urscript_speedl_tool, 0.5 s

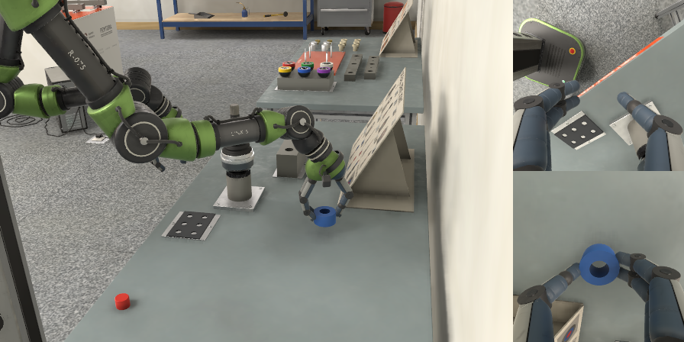R 131 644 1180, 0 100 0, -100 0 -2, 42, tips 0 -30 145, 12 30 146, -12 29 147. L -260 605 1425, 0 100 0, 84 0 54, 50, tips 0 35 146, 12 -33 147, -12 -33 147. Base. Camera 706, -2 41 91, 100 5 0

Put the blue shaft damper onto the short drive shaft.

speedl(in_tool([-0.102, 0.109, -0.180, 0.00, -0.01, -0.04]), a=5) # right
rq_move(199) # right
set_thumb([0.000, 0.000, 0.000]) # right
set_index([0.000, 0.000, 0.000]) # right
set_middle([0.000, 0.000, 0.000]) # right
speedl(in_tool([0.000, 0.000, 0.000, 0.00, 0.00, 0.00]), a=5) # left
rq_move(153) # left
set_thumb([0.000, 0.000, 0.000]) # left
set_index([0.000, 0.000, 0.000]) # left
set_middle([0.000, 0.000, 0.000]) # left
set_base([0.000, 0.000, 0.000])
